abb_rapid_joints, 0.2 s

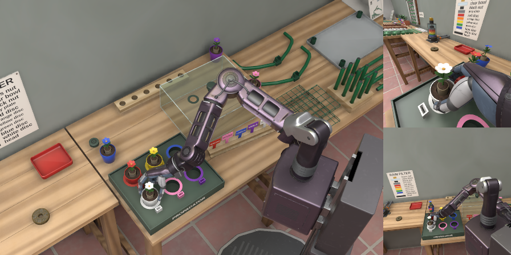R joints 106 15 -117 113 -144 44 -40, 473 142 67, -3 60 -80, 100 7 1, 50, tips 13 6 105, 20 69 106, 5 68 106, -8 35 48, -18 34 44. Torso joints 516. Base. Camera 28 824 1511, 25 -55 -80, -89 -45 3
MoveAbsJ [105.7,14.5,-117.1,113.1,-144.1,44.4,-39.8], vmax, fine, tool0;
g_MoveTo 49.8;
Set_thumb [12.7,6.2,104.8];
Set_index [19.7,69.2,105.5];
Set_middle [5.5,67.9,105.7];
Set_ring [-8.1,35.3,48.2];
Set_little [-18.2,34.3,44.1];
Set_torso [516.0];
Set_base [0.0,0.0,0.0];

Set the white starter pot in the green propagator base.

MoveAbsJ [104.9,14.5,-117.1,113.1,-145.0,44.9,-39.5], vmax, fine, tool0;
g_MoveTo 35.1;
Set_thumb [13.7,12.2,104.8];
Set_index [19.7,66.2,105.5];
Set_middle [5.5,65.9,105.7];
Set_ring [-8.1,34.5,48.8];
Set_little [-18.0,34.3,44.1];
Set_base [0.0,0.1,0.0];
